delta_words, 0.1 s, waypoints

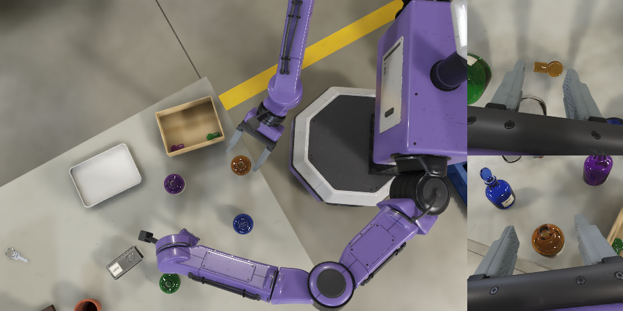R 20 1172 145, -46 58 -67, -83 1 56, 72. L -135 1240 -88, 0 100 0, 56 0 83, 49. Camera 1265, -1 99 13, 100 1 0

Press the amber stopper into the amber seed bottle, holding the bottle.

R down 3 near 5 cw 1 L right 2 up 14 away 2 tipnear 4 ccw 9 tipleft 4
